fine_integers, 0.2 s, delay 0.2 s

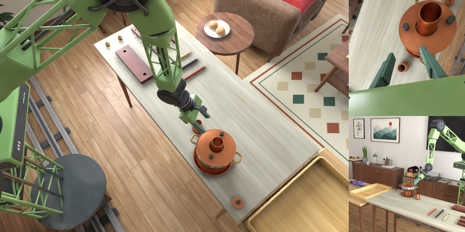R 870 -51 177, 51 -32 -80, -53 -85 0, 62. Camera 677 -482 1109, 7 47 -88, 98 -21 -3
86980,-5116,17712,27202,-7766,9013,6187

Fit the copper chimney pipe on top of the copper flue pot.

87069,684,11357,27653,-7108,8984,6884
